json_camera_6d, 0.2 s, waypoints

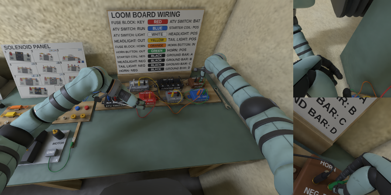R 351 -122 759, 5 67 74, 27 -72 64, 0, tips 10 31 104, 14 47 106, 5 37 53. L -25 18 497, 49 10 86, -71 -53 47, 12, tips 14 -22 91, 14 -57 91, 6 -37 63. Base. Head -5 43. Camera 547, 1 -67 -74
{"right": {"position": [0.351, -0.122, 0.759], "rotation": [-0.962, -0.169, 0.213, 0.268, -0.720, 0.640], "gripper": 0.000, "thumb": [0.010, 0.031, 0.104], "index": [0.014, 0.047, 0.106], "middle": [0.005, 0.037, 0.053]}, "left": {"position": [-0.025, 0.018, 0.497], "rotation": [-0.506, 0.842, 0.188, -0.708, -0.530, 0.467], "gripper": 0.012, "thumb": [0.014, -0.022, 0.091], "index": [0.014, -0.057, 0.091], "middle": [0.006, -0.037, 0.063]}, "base": [0.000, 0.000, 0.000], "head": [-0.086, 0.751]}

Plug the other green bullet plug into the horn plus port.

{"right": {"position": [0.352, -0.123, 0.758], "rotation": [-0.962, -0.169, 0.213, 0.268, -0.721, 0.639], "gripper": 0.000, "thumb": [0.018, 0.064, 0.086], "index": [0.021, 0.014, 0.085], "middle": [0.005, 0.037, 0.052]}, "left": {"position": [-0.025, 0.018, 0.496], "rotation": [-0.508, 0.841, 0.187, -0.708, -0.531, 0.466], "gripper": 0.013, "thumb": [0.014, -0.021, 0.090], "index": [0.014, -0.059, 0.091], "middle": [0.006, -0.037, 0.062]}, "base": [0.000, -0.001, 0.000], "head": [-0.087, 0.751]}
